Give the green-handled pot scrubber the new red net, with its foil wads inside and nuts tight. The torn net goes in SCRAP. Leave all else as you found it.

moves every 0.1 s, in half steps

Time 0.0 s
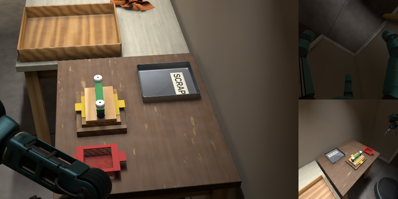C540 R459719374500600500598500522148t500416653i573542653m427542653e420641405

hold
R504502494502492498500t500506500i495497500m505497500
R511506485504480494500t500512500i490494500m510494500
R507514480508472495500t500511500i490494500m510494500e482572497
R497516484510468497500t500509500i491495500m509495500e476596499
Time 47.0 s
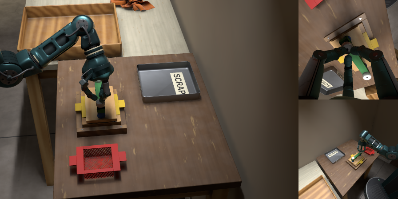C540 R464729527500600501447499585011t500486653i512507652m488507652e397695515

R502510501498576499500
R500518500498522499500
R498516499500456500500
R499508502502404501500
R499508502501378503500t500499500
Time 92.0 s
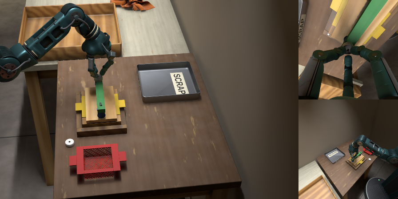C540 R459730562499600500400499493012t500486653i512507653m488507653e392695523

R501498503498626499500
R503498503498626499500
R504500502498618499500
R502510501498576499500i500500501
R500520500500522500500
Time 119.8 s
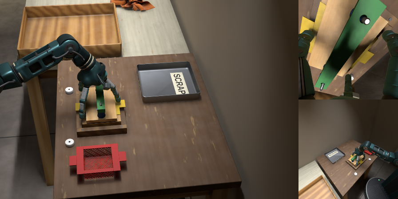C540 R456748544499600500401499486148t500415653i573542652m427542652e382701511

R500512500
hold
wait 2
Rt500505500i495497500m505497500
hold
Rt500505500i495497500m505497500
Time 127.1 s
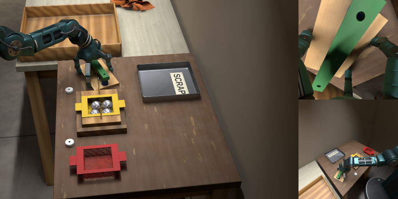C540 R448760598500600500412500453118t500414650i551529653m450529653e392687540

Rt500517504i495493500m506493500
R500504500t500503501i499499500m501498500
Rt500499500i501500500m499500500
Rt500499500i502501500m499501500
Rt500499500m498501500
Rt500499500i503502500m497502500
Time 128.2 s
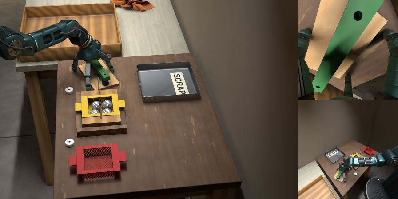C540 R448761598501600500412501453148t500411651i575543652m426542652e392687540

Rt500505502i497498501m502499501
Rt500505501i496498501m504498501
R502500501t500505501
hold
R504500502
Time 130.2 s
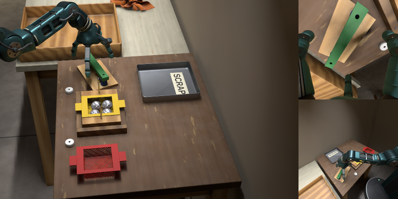C540 R448743599501600500412501453148t500416652i573542652m427542652e391688539

R502496496500502500500t500505500i496497500m505497500
R507486483500506500500t500511500i491495500m510494500
R513474469500510500500t500512500i489494500m511494500
R518462456500514500500t500510500i490494500m510494500
R520456446500518500500t500506500i490494500m511494500
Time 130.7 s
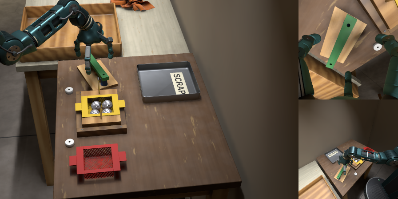C540 R451737592501600500408501460123t500430652i560535652m440535652e391689536

R524450436500522500500t500505500i490494500m511494500
R526450431499526502500t500505500i490494500m511494500
R529452425499528502500t500506500i490494500m511494500
R529460419499530502500t500508500i490494500m511494500
R528476412498534499500t500509500i490494500m511494500
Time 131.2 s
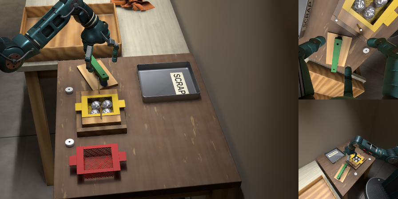C540 R458726575500600501402500481095t500438653i546527652m455526652e394691530

R526488409498536499500t500509500i490494500m510494500
R527496407500536500500t500509500i490494500m510494500
R527498407500538500500t500509500i490494500m509495500
R527502407497538501500t500511500i496497500m504498500
R527502407497538501500t500512500i496498500m503498500
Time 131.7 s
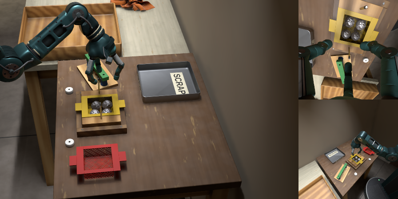C540 R464725551500600500401500514064t500453653i533519653m468518652e395694521

R528500406500538500500t500512500
R528500406500538500500t500502500i494496499m506497499
R527502407498538499500t500501500i499499500m501500500
R527504407498538499500t500503500i498499500m502499500
R525504407498538499500t500510498i492495498m508495498
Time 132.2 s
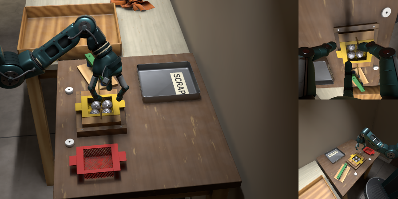C540 R472725524501600500413500549052t500464653i529517652m472516652e399694513

R525506407500536500500t500503500i501501500m498501500
R527510407500534500500
R527514407500530500500
R525520408498526499500
R521526411498522499500
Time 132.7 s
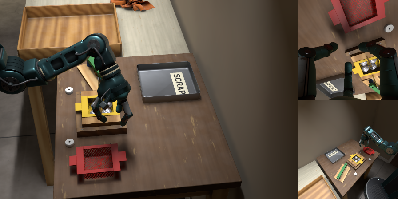C540 R479729500500600500430500571052t500466653i530517652m470517652e404692505

R520530415498518499500
R518532425500516500500
R515534437500512500500
R512536455498510499500
R506536474
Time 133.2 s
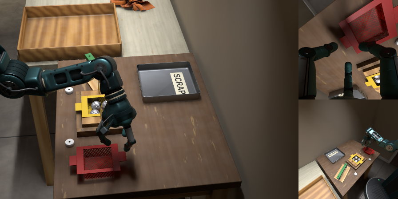C540 R483738484500600500439500579053t500466653i530517652m470517652e407691499

R502530490
R499518497
hold
hold
hold
R488500502
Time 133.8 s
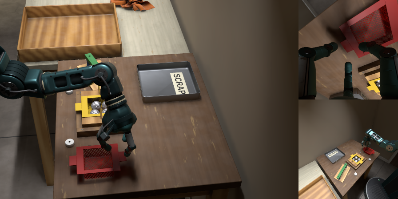C540 R483741483500600500439501579053t500466653i530517652m470517652e406691498

R479500504502500501500
R481500505
hold
R498500499500498500500
hold
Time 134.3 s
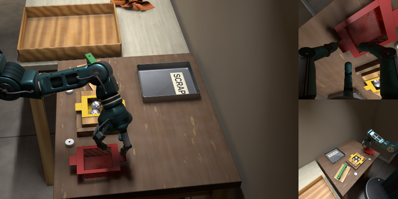C540 R480741484500600500439500579053t500466653i530517652m470517652e403693498

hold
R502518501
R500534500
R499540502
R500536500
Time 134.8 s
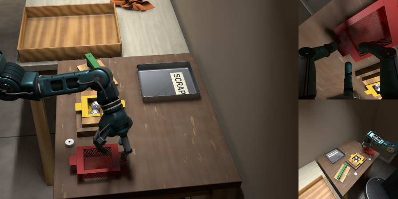C540 R480747484500600500438500579053t500466653i530517652m470517652e403693498

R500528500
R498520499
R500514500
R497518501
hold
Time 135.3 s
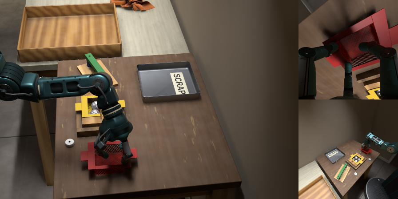C540 R480750484502600500438501579052t500466652i530517652m470518652e403693498

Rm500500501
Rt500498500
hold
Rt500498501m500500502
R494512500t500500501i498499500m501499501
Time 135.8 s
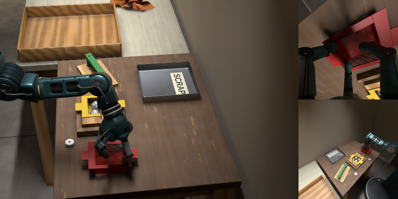C540 R481750484502600500438501579053t500465652i530517652m470517652e403693498

R494494500t500506499i491495497m508495498
R500472500t500513496i484491494m515491494
R517452505499502502500t500511497i488493496m513493496
R530448512499504502500t500494502i508505503m493504503
R536468517499506502500
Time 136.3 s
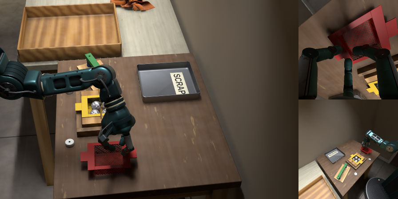C540 R483743485500600500439500580029t500475650i519511649m481511649e406691499

R540486519500506500500
R527498513m495503501
hold
hold
hold
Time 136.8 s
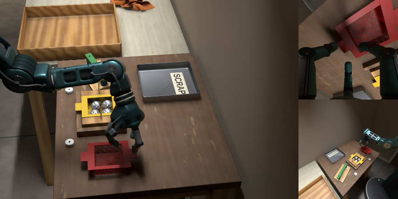C540 R489741488500600500442500581053t500465653i530517653m470517653e412687500

hold
hold
R500518500500498500500
R500536500
R497542501499498502500
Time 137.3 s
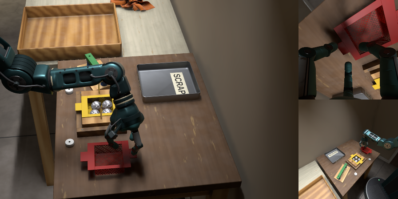C540 R488745488500600500441500581053t500465653i530517653m470517653e412687500

R497534501500498500500
R500526500
R498520499
R500514500
R500514500
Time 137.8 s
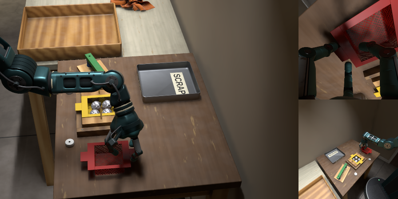C540 R488751488500600500440500580053t500465653i530517653m470517653e412687500

R500510500
hold
hold
hold
Rt500503500i497498500m503498500
Rt500505500i495497500m505497500
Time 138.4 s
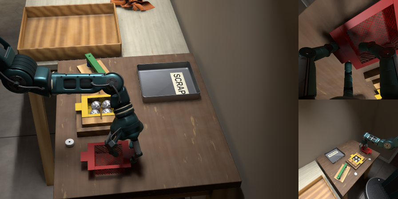C540 R488753488500600500440500580050t500467653i529517653m471517653e412687500

Rt500505500
Rt500505500i495497500m505497500
Rt500500499i495497500m500500499
Ri495497500m500500499
Rt500500499i495497500
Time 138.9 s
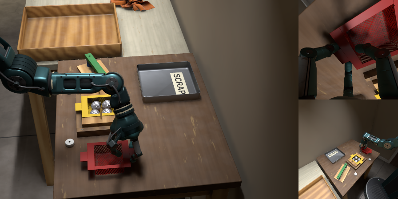C540 R488753488500600500440500580043t500468652i522513653m472516653e412687500

Ri495497500
Rt500499500i495497500
Ri495497500
Rt500504499i495497497m505497498
Rt500511497i488493493m513492495
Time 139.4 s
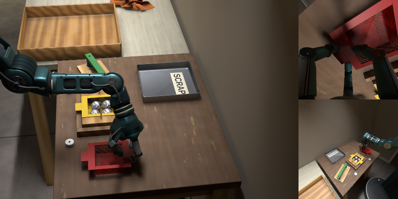C540 R488753488500600500440500580039t500468652i517510653m473516652e412687500

Rt500517494i481489488m520488491
Rt500516494i481489488m520488491
hold
hold
R499492497500504500500
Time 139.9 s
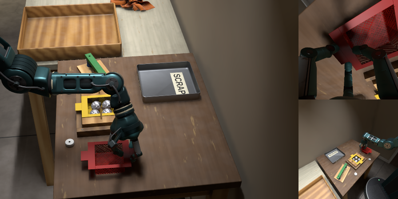C540 R488753488500600500440500580035t500470652i516509651m474515652e412687500

R500486496500508500500
R499484493501512498500
R497488490499516497500
R493492484500526500500
R492494477499538502500
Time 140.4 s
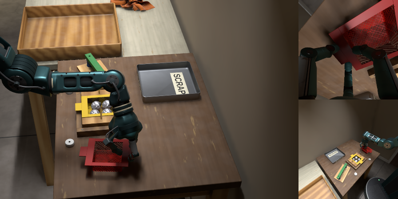C540 R487750485501600500454500589035t500470652i516509651m474515652e412687499

R486496471500550500500
R481498466500558500500
R478500465500564500500
R474500463499564502500
R469500466499564502500
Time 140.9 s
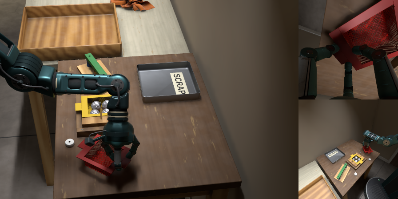C540 R482749476501600500506500600035t500470652i516509651m474515652e416683497

R465500468499564502500i482490490m520490491
R464500472500566500500
R462502476500564500500
R462504478499562502500
R462508482499556502500
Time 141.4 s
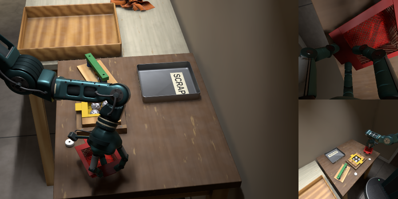C540 R472750469500600499559501581035t500470652i516509652m474515651e418682492

R470508488500544500500
R477508493500532500500m520490491
R486506497500520500500m520490491
R490506498501512503500m520490491
R494508500502508501500m520490491
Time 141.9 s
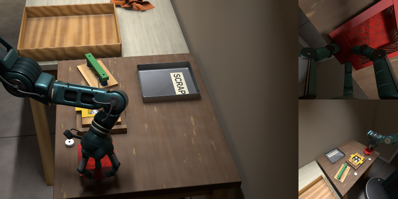C540 R468752468500600499576501565035t500470652i516509652m475515651e417682490

R496508498500506500500m520490491
Rt500516494m520490491
Rm520490491
Rm520490491
Rm520490491
Rt500512496i487493493m516493494
Rt500504499i495497498m505497498
Rt500499500i501500500m499500500
Rt500499500
Rt500498500i501501500m499501500
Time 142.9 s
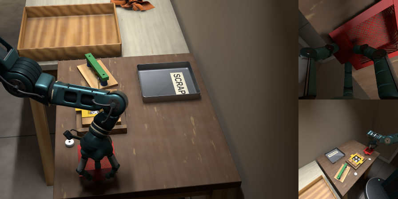C540 R467753467500600499577501564039t500469652i518510652m473516652e417682490

Rt500498500i502501500m498501500
Rt500494500i506504500m495503500
Rt500492500i513508500m492504500
Rt500495500i513507500m495503500
Rt500499500m499501500
Rt500502500
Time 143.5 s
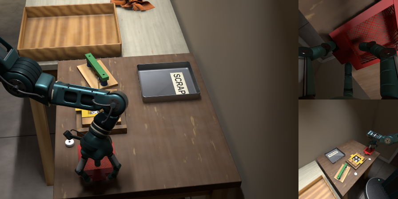C540 R467753468500600499577501564060t500461652i531518652m466520652e417682490

hold
hold
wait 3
R500498500501500498500
R499490502498500488500
R497482501495500476500
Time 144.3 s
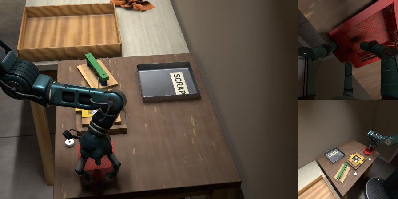C540 R468752468505600498577497564059t500462652i533519652m467519652e415684490

R495472502493500469500
R496460505491498468500
R500446522491486470500
R507440542488470476500
R514446566491452496500
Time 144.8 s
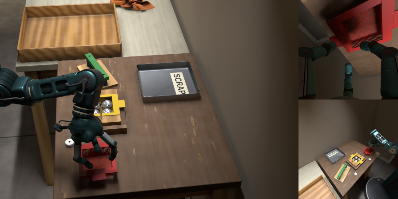C540 R468741472529595493568485572059t500462652i533519652m467519652e399695495

R522458585491438516500
R528466596494430530500
R527470598494428534500
R527468598497428533500
R524468599497428529500
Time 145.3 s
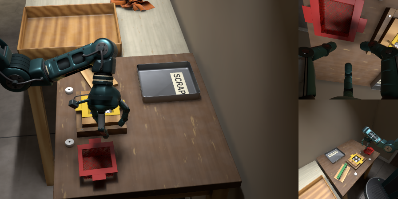C540 R474731498506600500510499599059t500462652i533519652m467519652e408690505

R520470603497428518500
R515476610499430508500
R510484619501438503500
R504492623503446499500
R499500625501454498500
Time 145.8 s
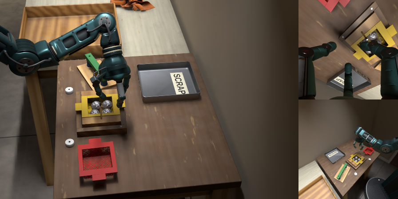C540 R477727527500600500456500590059t500462652i533519652m467519652e410685518

R496510621501462498500
R496536600500470500500
R497558570502478501500
R498564536
R499550513503496499500
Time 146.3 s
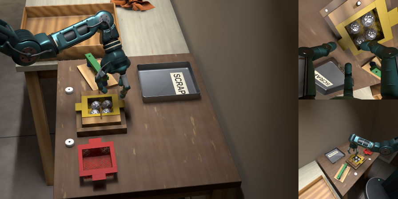C540 R476738547499600499438500579059t500462652i533519652m467519652e409683528

R500528500
R499510497
hold
hold
R500518500t500502500i498499500m501499500
